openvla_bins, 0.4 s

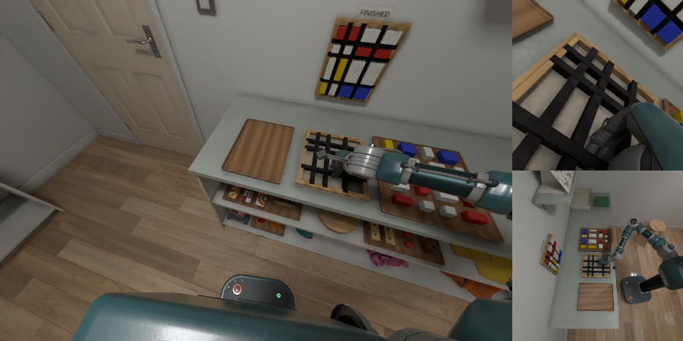R 291 8 639, 2 57 82, 32 -78 54, 11, tips 14 34 124, 23 60 125, 6 60 125, -10 42 56, -22 42 51. Base. Camera 556, 0 -58 -81

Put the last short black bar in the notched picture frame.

128 128 128 128 128 128 40 127 115 132 128 136 130 129 134 130 128 128 128 128 128 128 128 128 128
